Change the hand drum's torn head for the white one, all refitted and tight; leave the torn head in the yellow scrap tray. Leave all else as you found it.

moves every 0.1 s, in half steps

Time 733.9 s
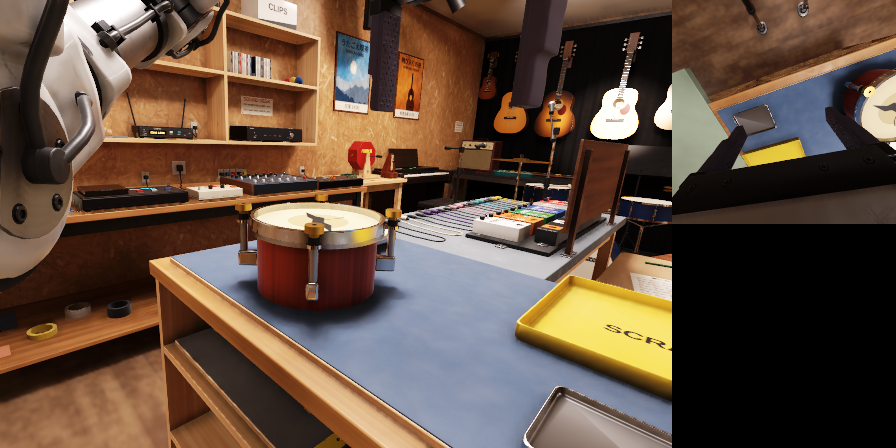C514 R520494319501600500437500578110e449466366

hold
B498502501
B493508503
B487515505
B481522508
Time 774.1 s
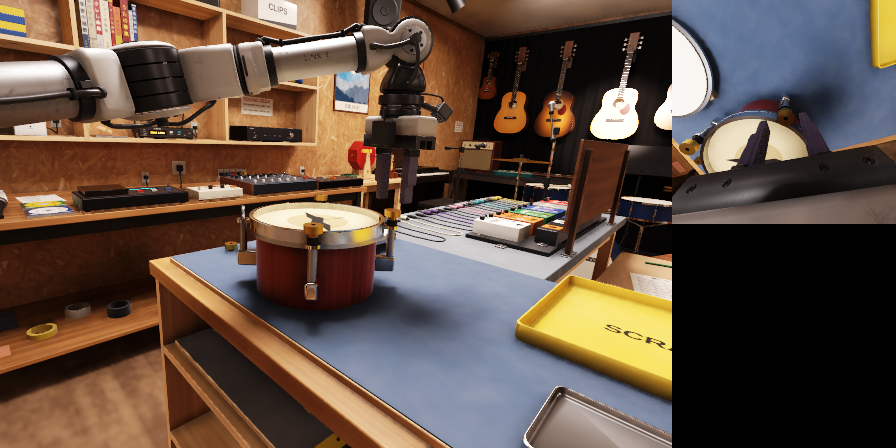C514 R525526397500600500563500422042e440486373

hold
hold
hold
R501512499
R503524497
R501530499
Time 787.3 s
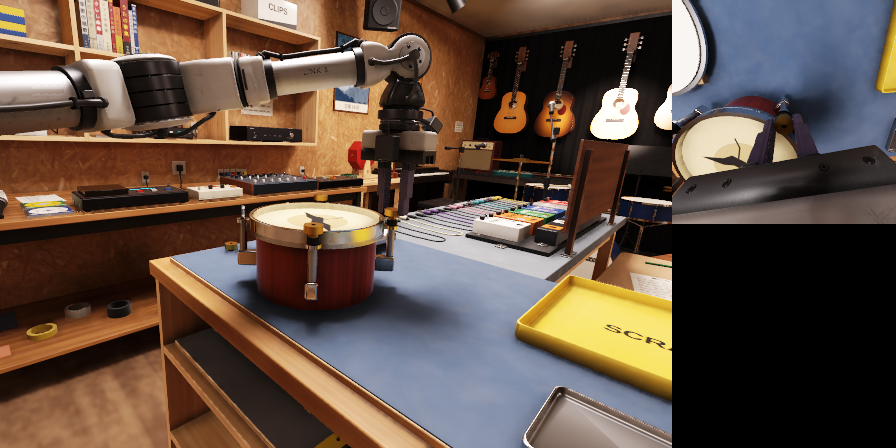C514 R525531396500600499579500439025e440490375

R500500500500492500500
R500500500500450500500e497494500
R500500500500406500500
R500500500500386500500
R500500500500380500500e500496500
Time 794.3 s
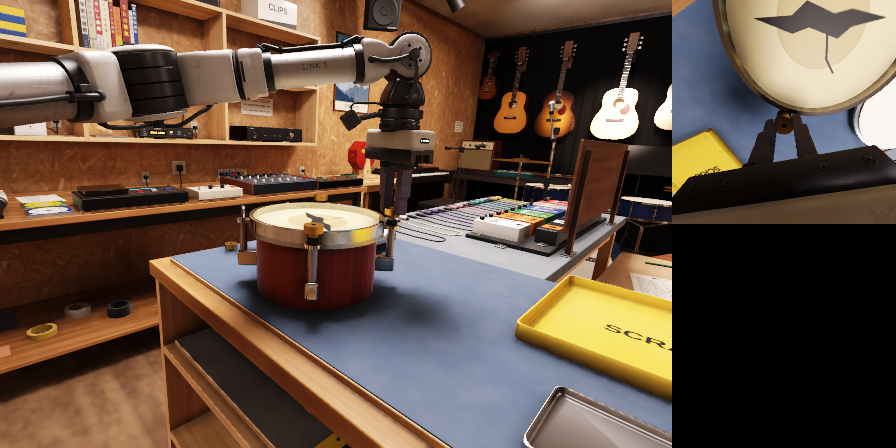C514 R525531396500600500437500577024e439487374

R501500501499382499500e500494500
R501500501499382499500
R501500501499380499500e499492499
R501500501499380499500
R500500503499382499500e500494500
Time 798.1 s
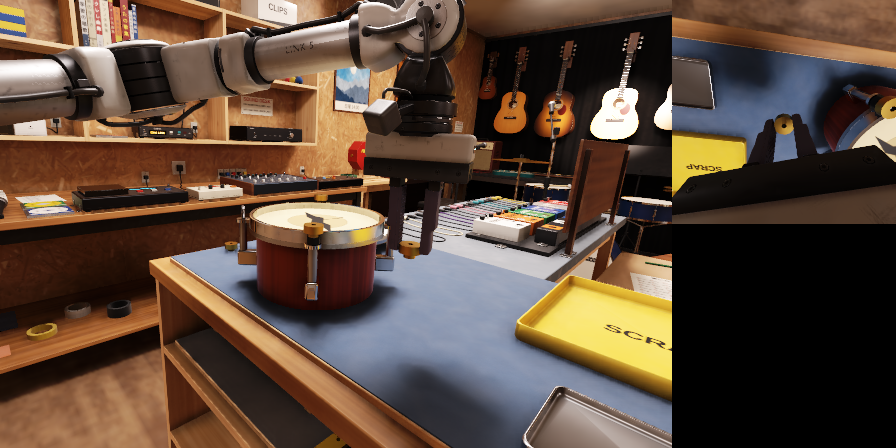C514 R524533349500600500413500549024e438486374

R499568469500586500500e510542504
R499578477500586500500e506548505
R501582482500584500500e504546504
R499578486500578500500e502546504
R499570489500566500500e504540501
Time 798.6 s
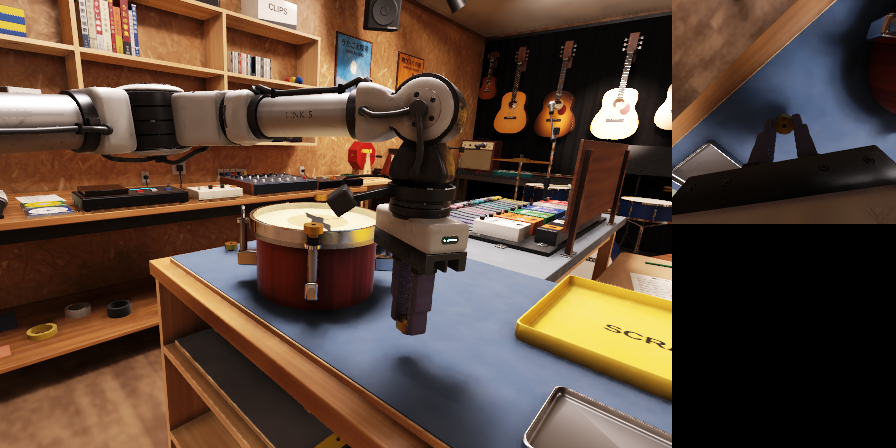C514 R524554344500600500471500596024e440498376

R500556492500542500500e503526500
R500540494500518500500
R500520500499506499500
hold
R500504500
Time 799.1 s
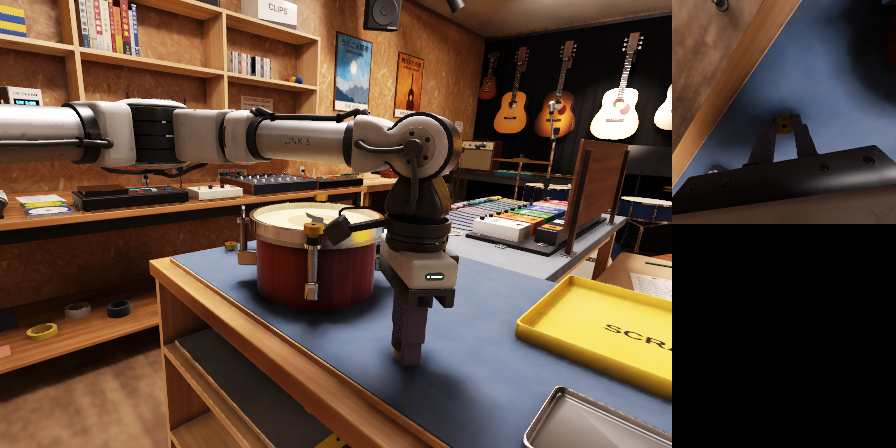C514 R524561343500600500485500599024e440503376

hold
R500504500500498500513
hold
hold
hold
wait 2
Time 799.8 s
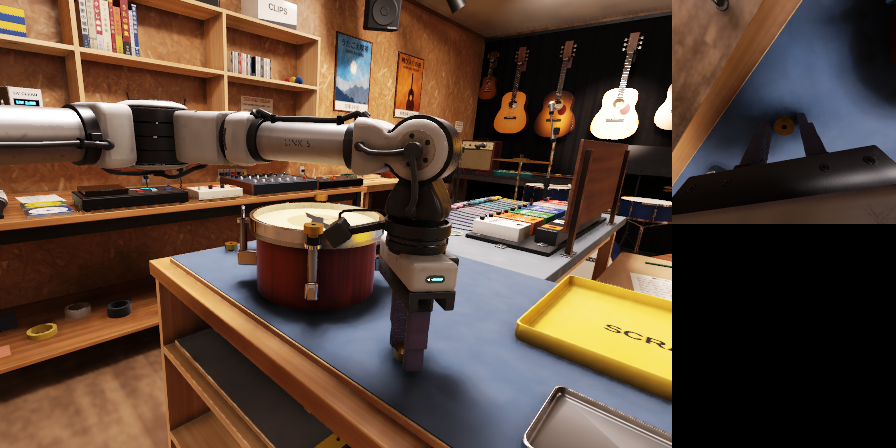C514 R524562343500600500485500599037e440503376

hold
R500488500
R500474500
R500460503501502501500
R500450508501502501497
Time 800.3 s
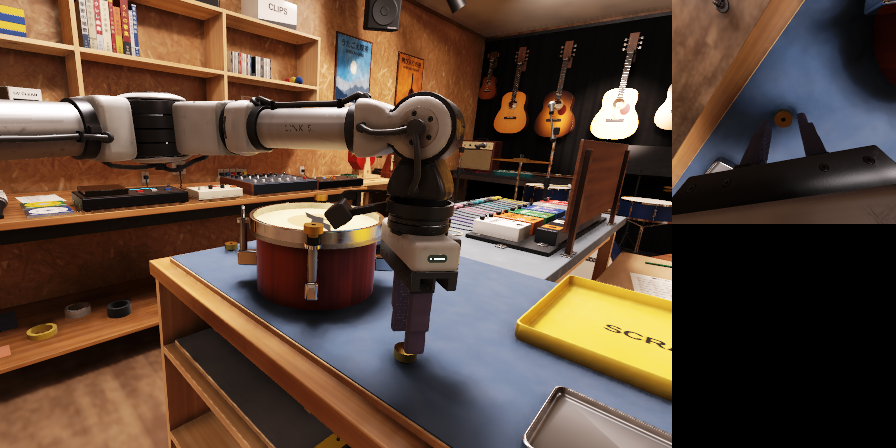C514 R524555343500600500485500599037e440501376

R502430513500504500500e500462497
R501414517e497454497
R500406524500506500500e494456497
R500410535500508500500e496458496
R504426555500506500500e491464498
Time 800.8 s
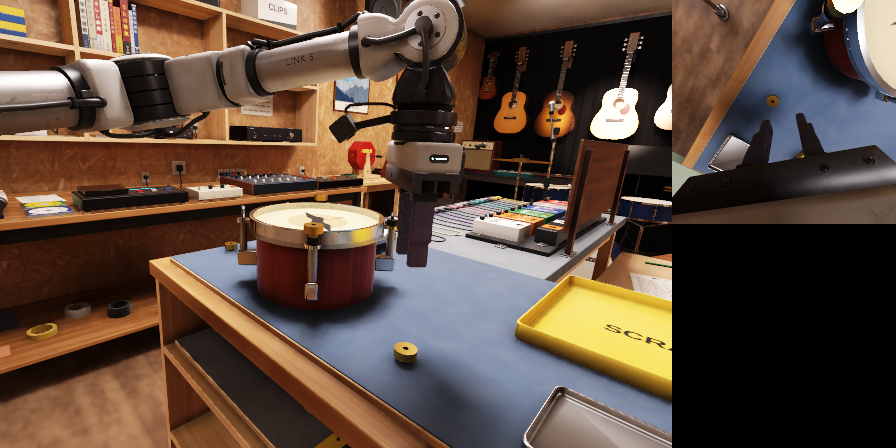C514 R524532350500600500491500600034e439490375

R503442573500506500500e493474499
R503466589500506500500e490486502
R503486598500506500500e492496503
R504498599500506500500e494502503
R504502599501506499500e501502501
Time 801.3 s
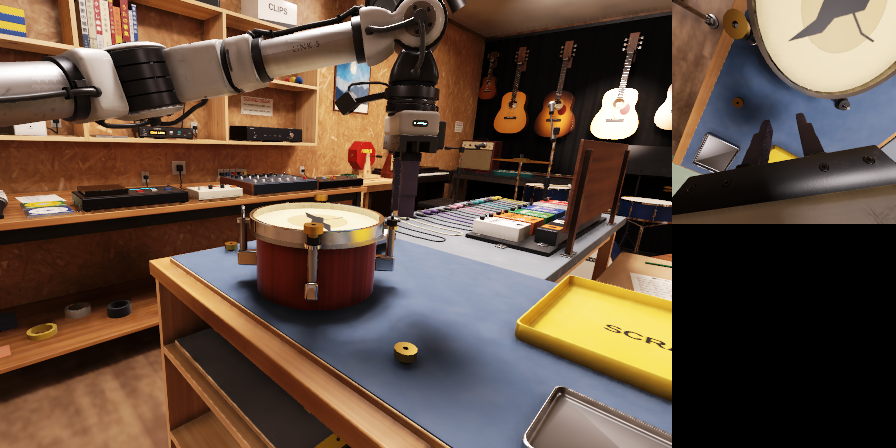C514 R525526375500600499496501600034e437486375

R504504599503506500500e506502497
R504504593e511502494
R503504576501504499500e515504495
R503504557501504499500e513504495
R501502531e508500497
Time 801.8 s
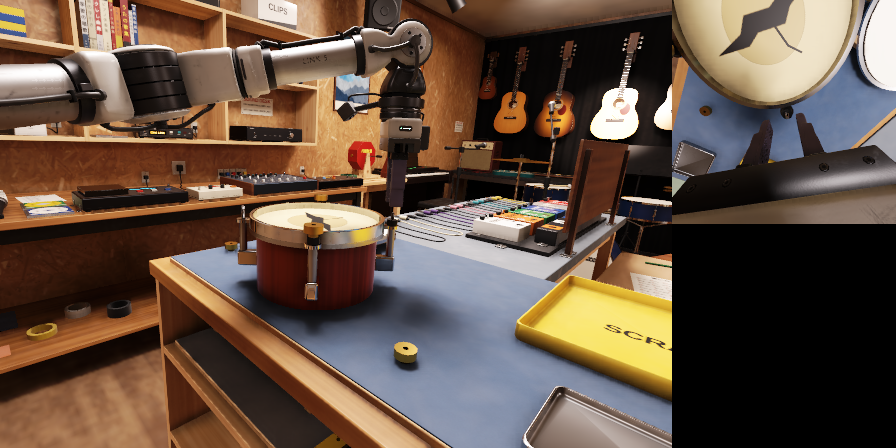C514 R525527396500600499500501600034e440487374

Re501496499
hold
R500500500
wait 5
R503500500
hold
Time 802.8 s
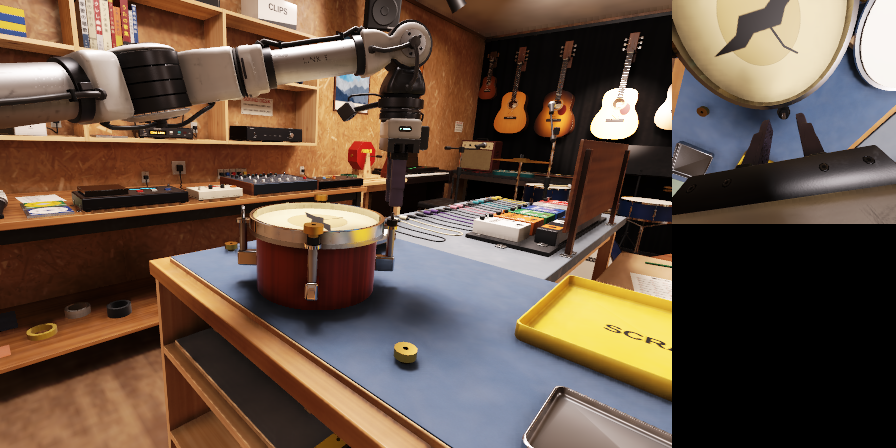C514 R525527396500600500500500600034e440487374

hold
hold
R497518500
R497536500
R500540500
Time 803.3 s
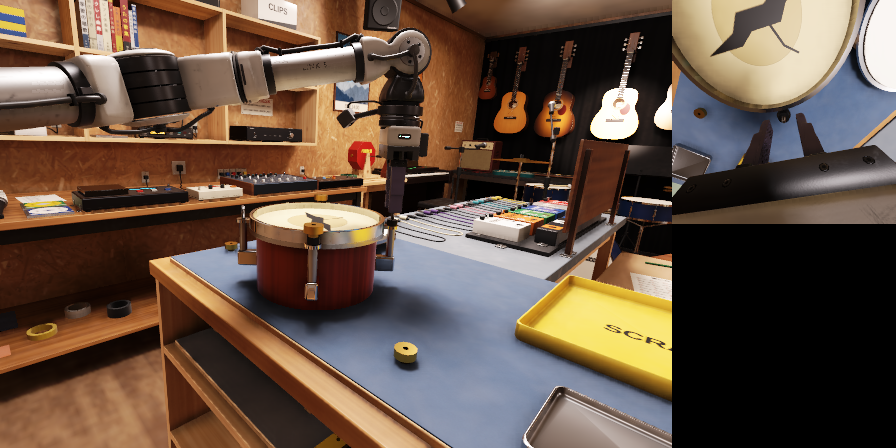C514 R525530396500600500500500600034e439489375

R500532500500500500466
R499518499
R500506500
hold
hold
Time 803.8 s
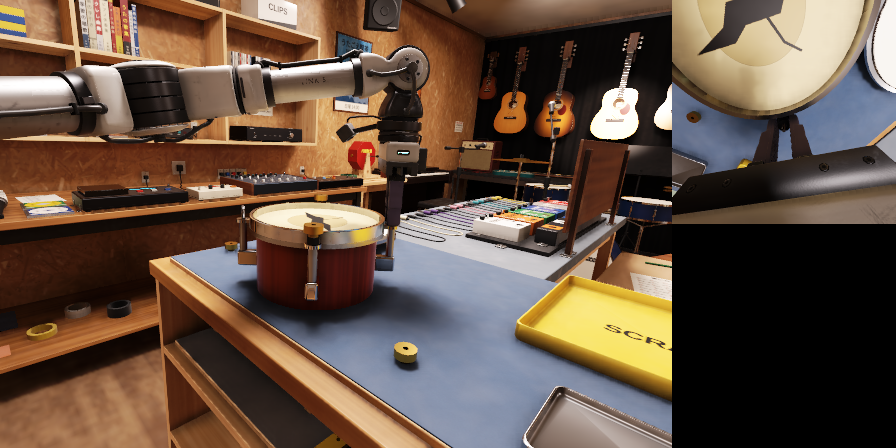C514 R525535396500600500500500600016e439492375

hold
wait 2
R500488500
R500476500
R500468500
R500464500
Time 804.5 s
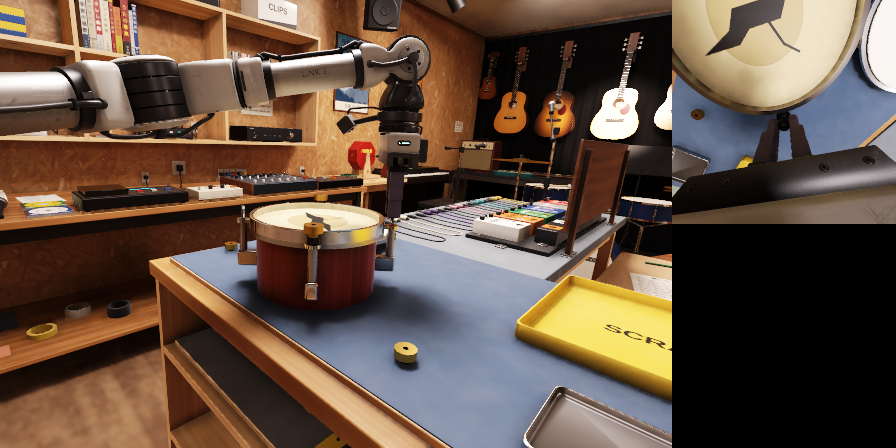C514 R525531396500600500500500600016e439490375

R500464500
R500470500e504478493
R499482499
hold
hold
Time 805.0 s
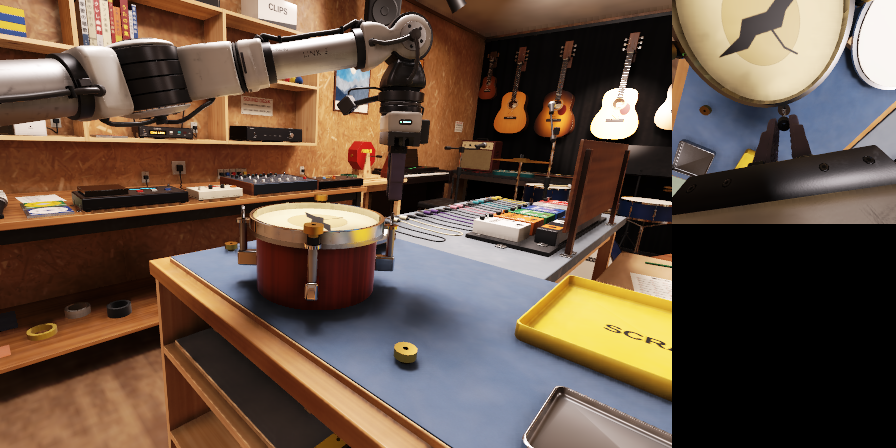C514 R525525396500600500500500600016e440486373

hold
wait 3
R495500476500482500500
R489500447499464501500
R484502423499448501500
R479502410499436501500e468498514
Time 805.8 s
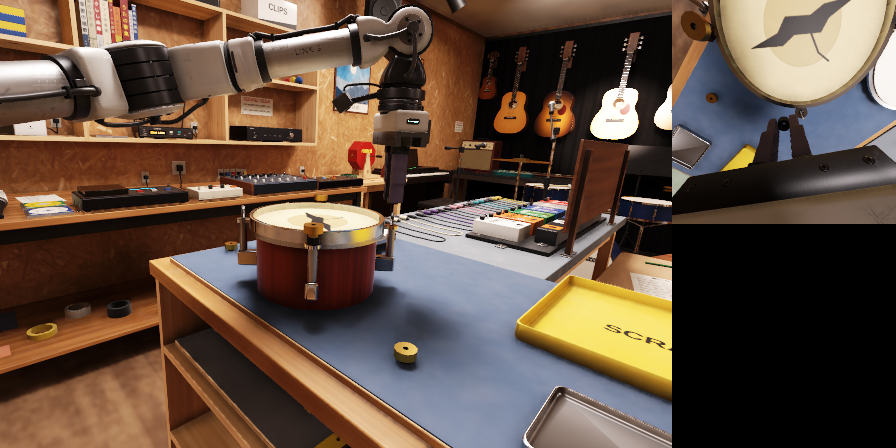C514 R524525389500600500482500598016e436486376

R476504402497430500500e469494513
R477508401497426500500e479492508
R479522408499422501500e487498505
R482538416499418501500e490504505
R484560434497416500500e490516508
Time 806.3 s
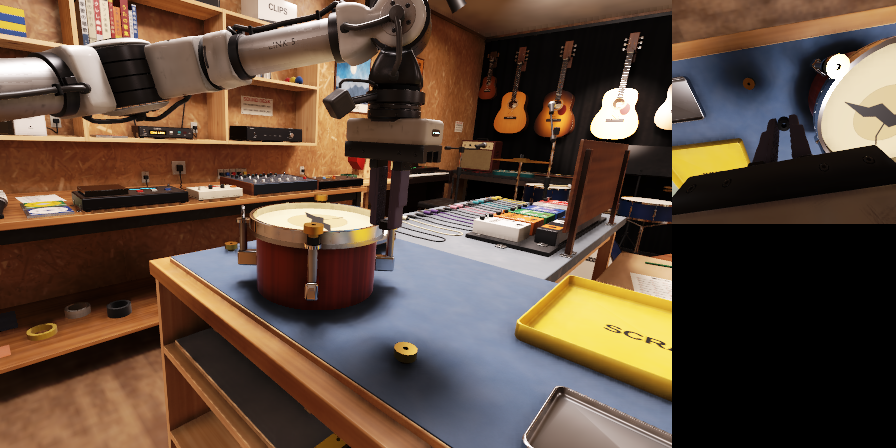C514 R518529361500600501419500558016e430485378

R486578450497418500500e492526509
R491592465497422500500e499534507
R496598478499426501500e499540507
R497590486500434500500e504536504
R497578489500446500500e503530503
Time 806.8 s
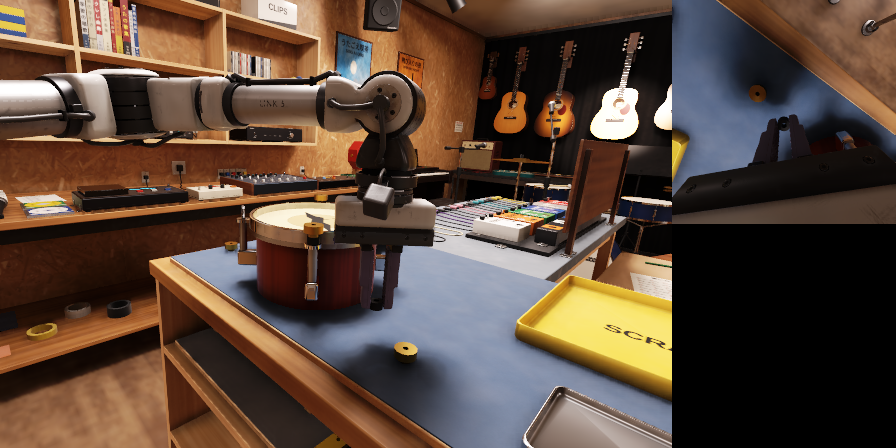C514 R516553352500600500400500492016e430494380

R498560493500468500500
R500540497500486500500
R500520500
hold
hold
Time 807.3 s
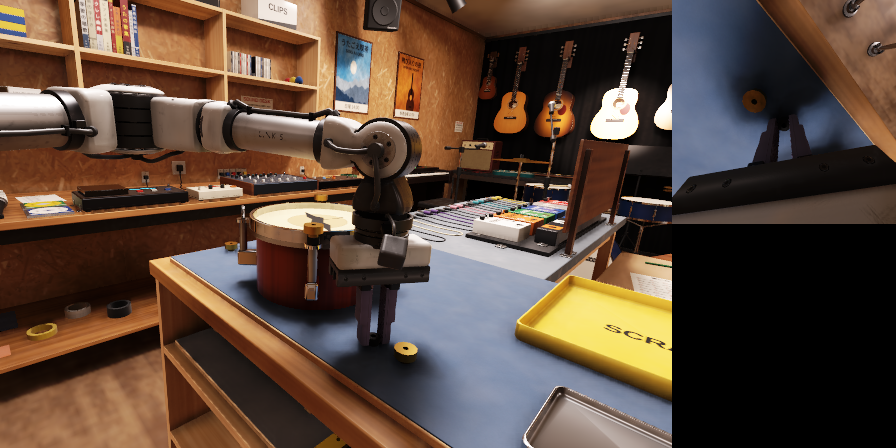C514 R516562351500600500403500476016e430498380

R500502500500500500511
hold
hold
hold
R500500500
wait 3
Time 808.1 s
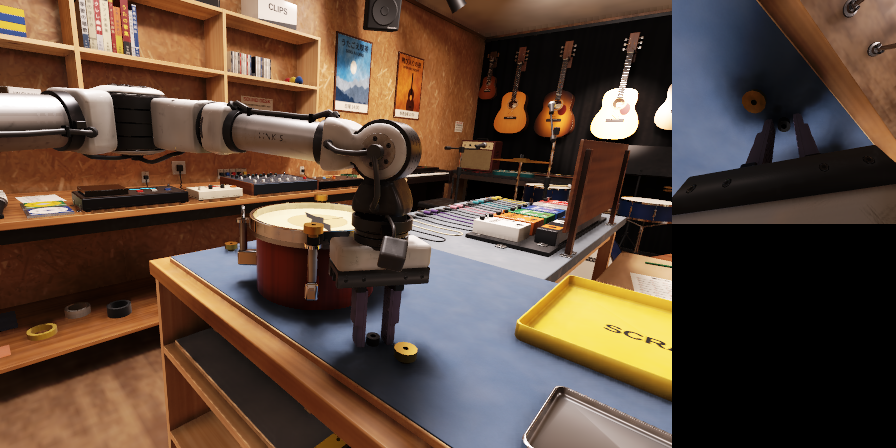C514 R516563351500600500403500476027e430498380

R500488500
R500474500500504500500
R499460504500518500500
R498452509500534500504
R495440514500558500500e492474500
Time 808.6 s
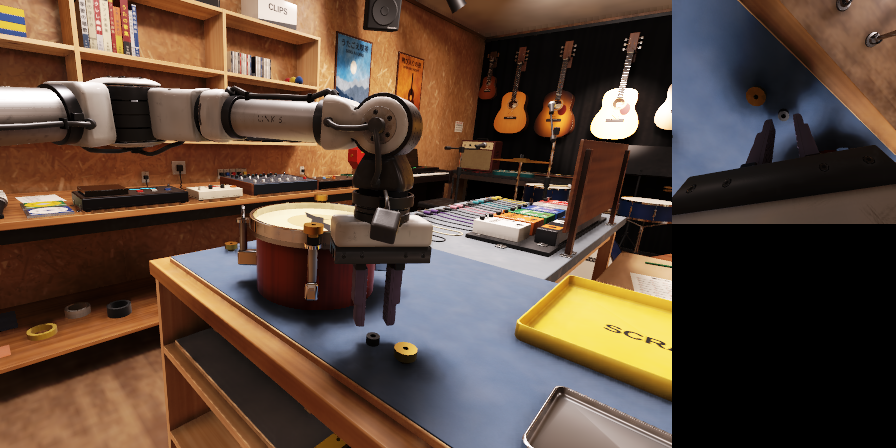C514 R515555352500600500401500489027e429495380

R497430519500578500506e490466499
R495426523500586500500e490470499
R493428523500588500508e489480501
R491434527500590500500e492484500
R492442533500590500500e492484500
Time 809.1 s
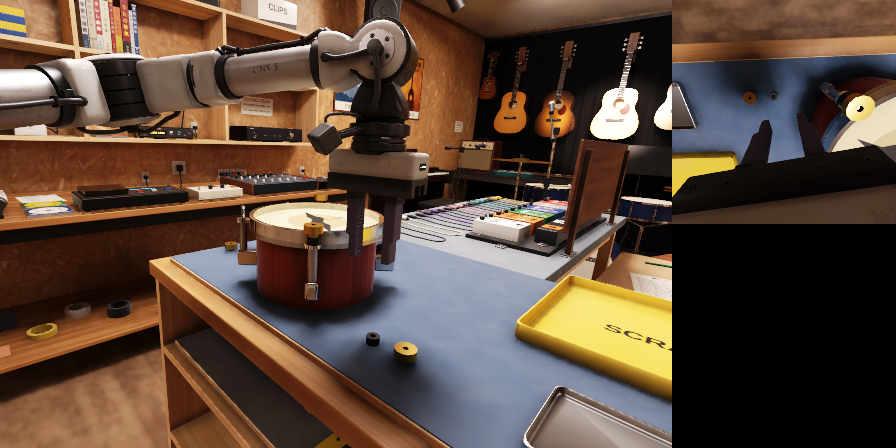C514 R513536358500600500422500563036e427488380

R490452540500590500500e487488502
R489462547501590499503e486494503
R485472554501588499500e485500505
R483480560500588500500e482498505
R482488567500590500500e475484504
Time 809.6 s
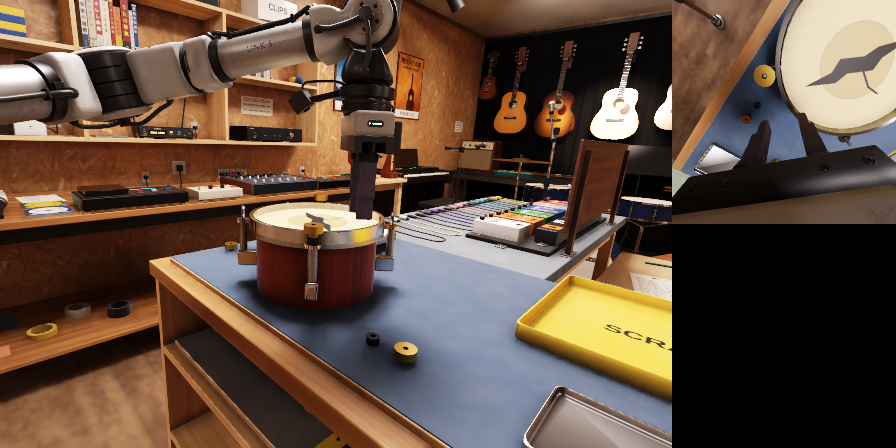C514 R510526370500600500486500599039e422487381

R482496573501590499503e475484504
R481500574501590499500e479498505
R479500576503590500500
R479500576503590500500
R481502577501590499500e487508505
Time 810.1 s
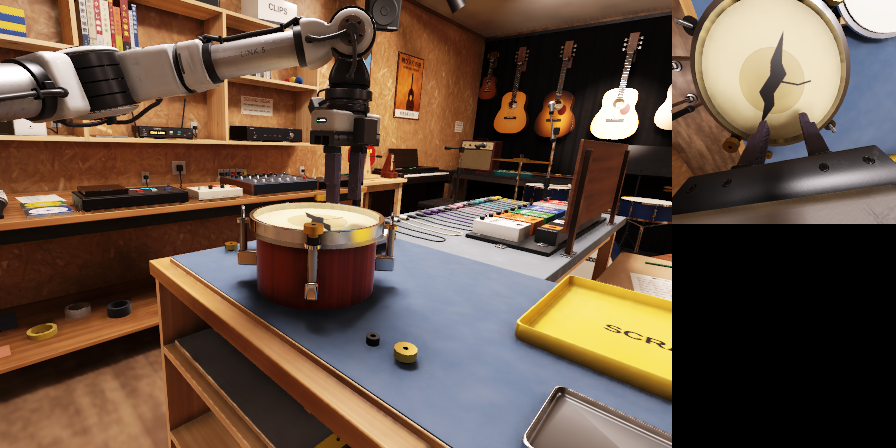C514 R504525392500600500571500570042e417487383

R481502577501590499500
R479500576503590500500
R481500574503590500500e499504501
R482500576500590500500e504500498
R479500576500590500500e507500498
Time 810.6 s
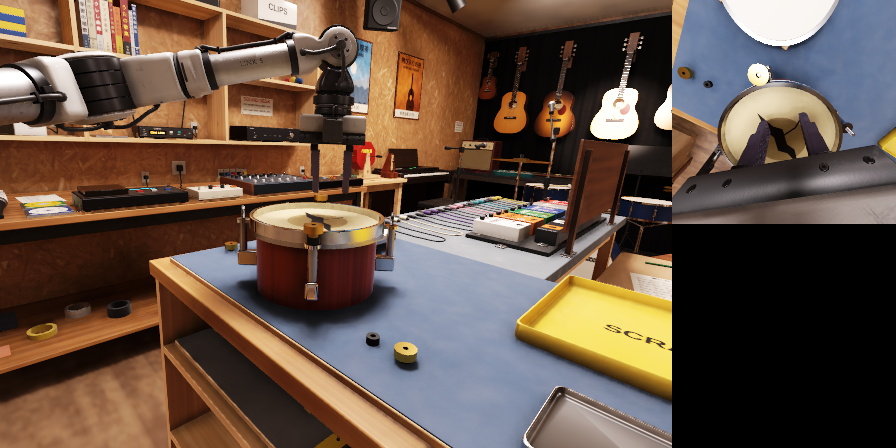C514 R498526413500600499600500494042e416488383

R481502574503586500500e510500498
R484502562503572500500e511496497
R488500546503556500500
R493498526501532499500
hold
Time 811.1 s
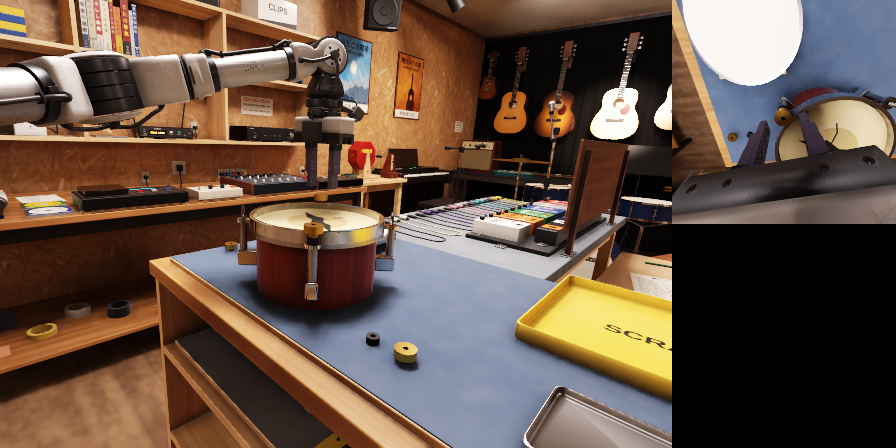C514 R494526427500600500580500440042e419488382

R501500501500502500500
hold
hold
hold
hold
R499514499500496500500
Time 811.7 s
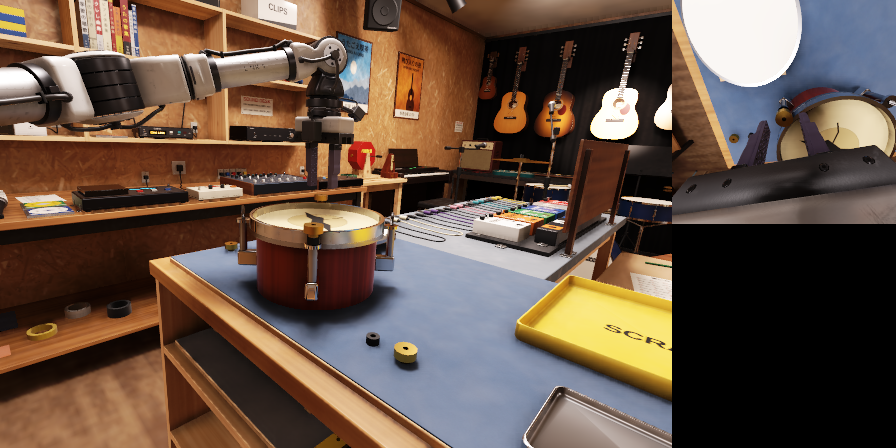C514 R494526427500600500579500439042e419488382

R499526499500492500500
R499528499
R499524499500498500460
R499514499500498500460
R499504501500500500460
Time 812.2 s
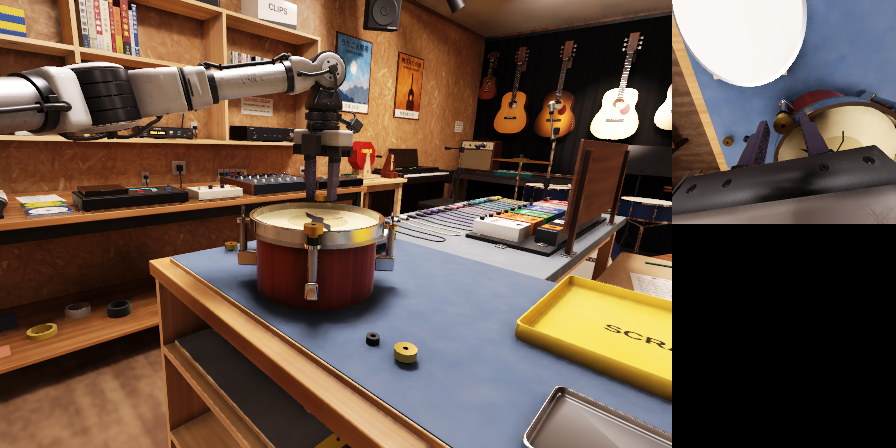C514 R494532427500600500582500443039e417492383

R499500501500500500461
R500500500
hold
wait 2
R500500500500452500500
R500500500500404500500e500496500
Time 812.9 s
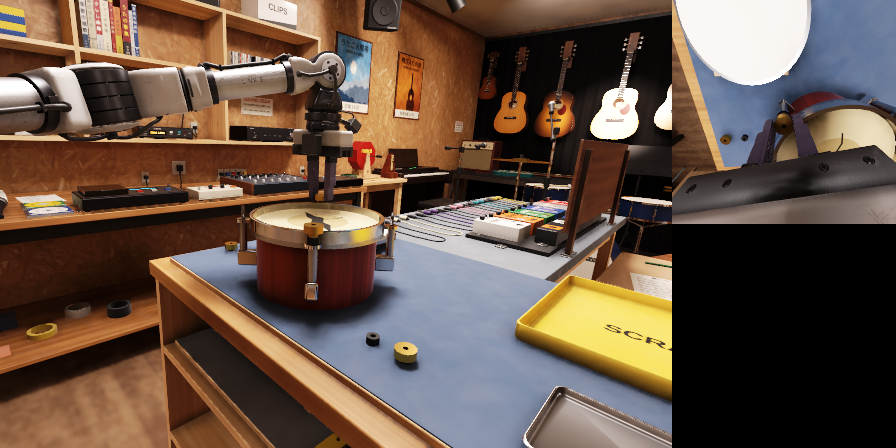C514 R494532427500600500589500454025e417492383

R500500500500384500500
R500500500499384499500
R500500500497384500500e501496499
R500500500497382500500
R500500500499382499500
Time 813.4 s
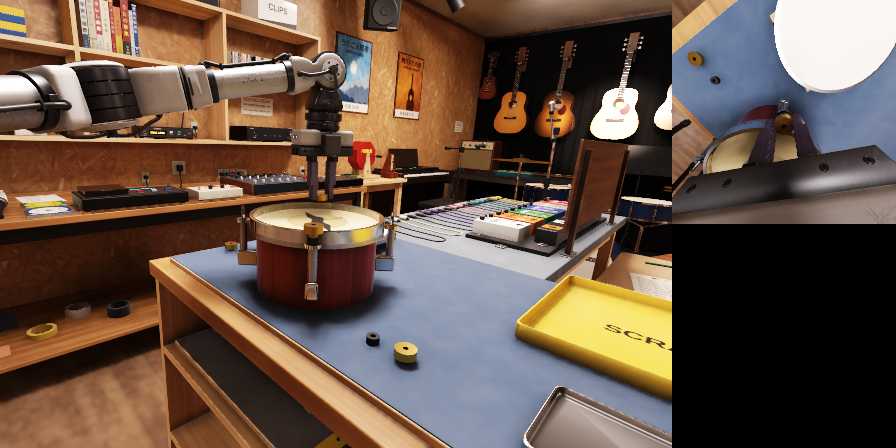C514 R494532427500600500582500557024e417491383

R500500500500384500500e500498500
R500500500499384499500
R500500500499384499500e500494500
R500500500499384499500
R500500500497384500500
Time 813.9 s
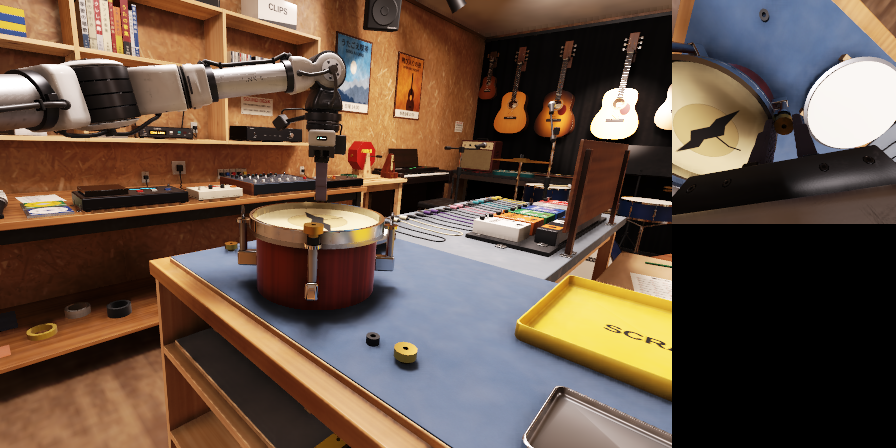C514 R494532427500600500487500599024e417491383

R500500500497382500500e503500500
R500500500499382499500
R500500500499384499500e501496501
R500500500499384499500
R500500500499384499500
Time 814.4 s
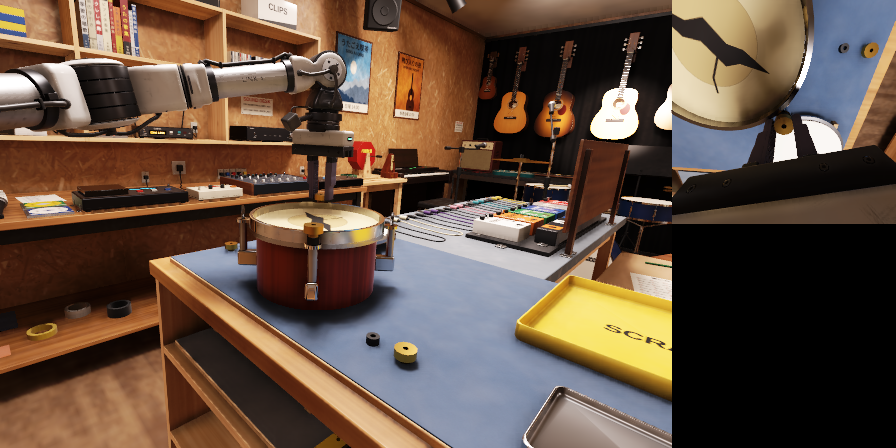C514 R494532427499600501406499534024e417490383

R500500500497384497500e497494500
R500500500497384497500
R500500500499384499500
R500500500499384499500
R500500500499384499500e497496500
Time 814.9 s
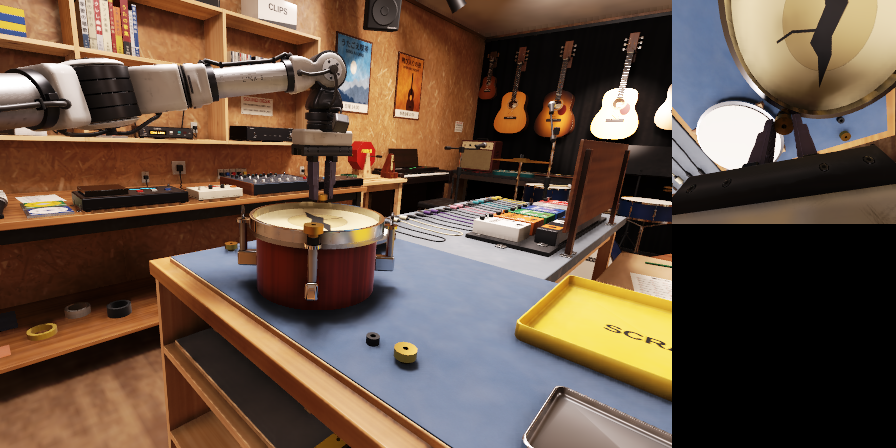C514 R494532427500600500426500433024e417490383

R500500500499384499500
R500500500499392499511
R500500500499432499500
R500500500500474500500
hold
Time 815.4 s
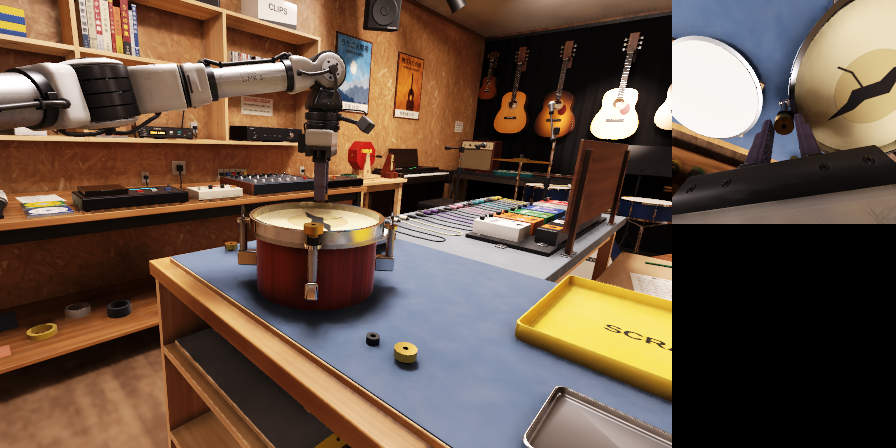C514 R494532427500600500491500400035e417490383

hold
hold
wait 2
R500500500500548500500e499494499
R500500500500598500500
R500498500501616499500
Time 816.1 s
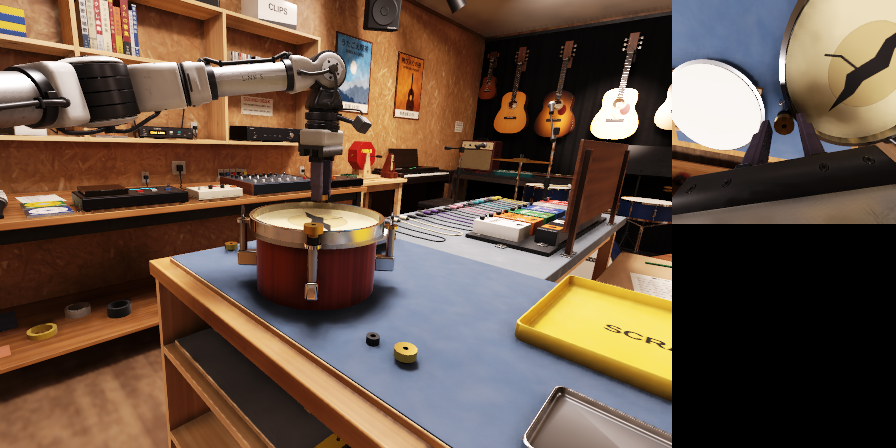C514 R494532427500600500457500410035e417490383

R500500500500616500500e500500500
R500500500501616501500
R500500500503616500500
R500502500500616500500e499500499
R500500500500616500500
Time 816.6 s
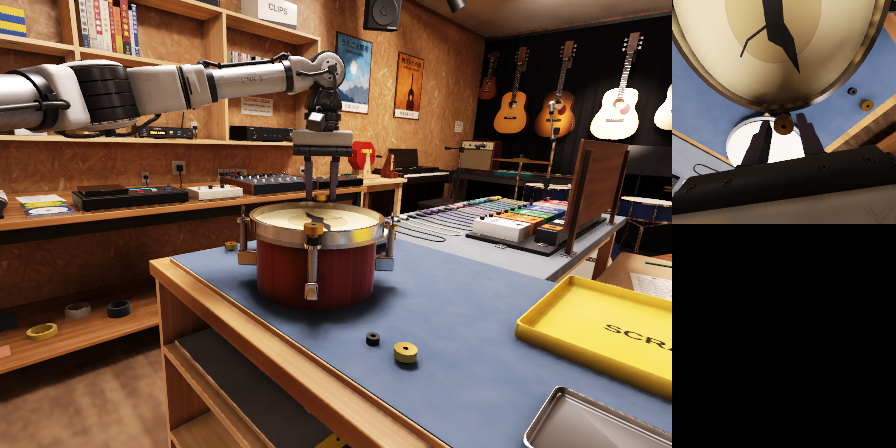C514 R494532427500600500400500496035e417490383

R501498499501616501500
R500500500501616501500e501498499
R500500500500616500500
R499498501500616500500
R500500500501616499500e499504501
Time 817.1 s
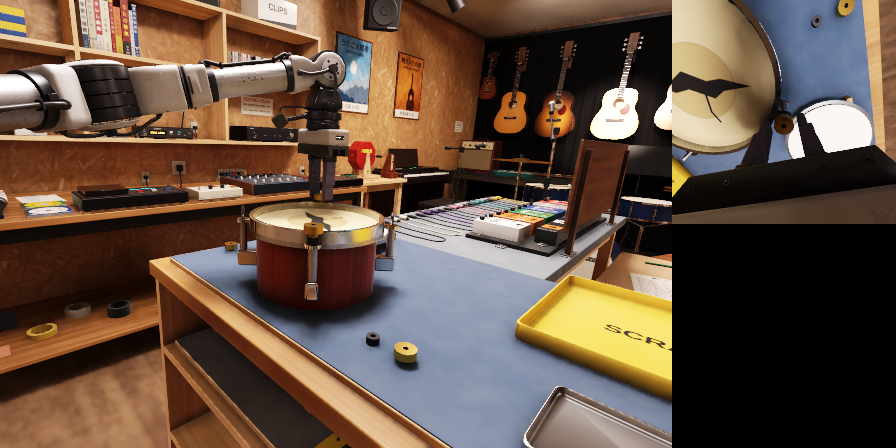C514 R494532427500600499450500587035e418491383

R500500500503616500500
R500500500501616501500e501498499
R500500500501616501500
R500500500500616500500e499496499
R500500500500616500500
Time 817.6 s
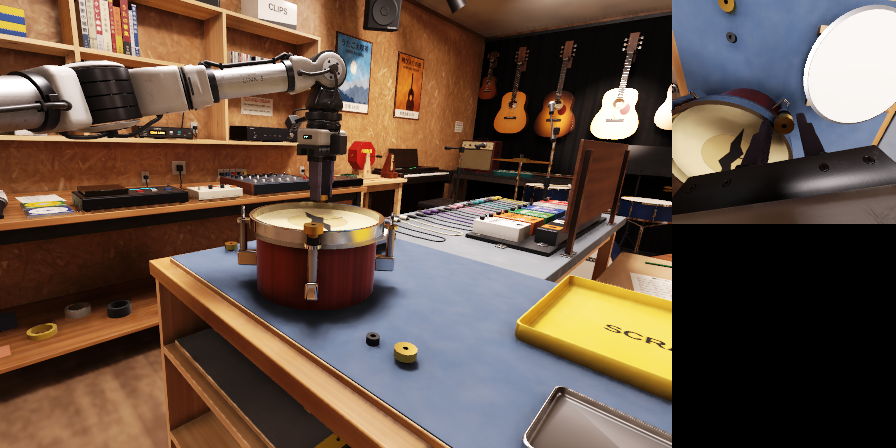C514 R494532427500600500554500584035e417491383

R501500501501616499500
R500502500501616499500e500500503
R499500501501616501500
R500498500501616501500
R501500499501616499500e499500501
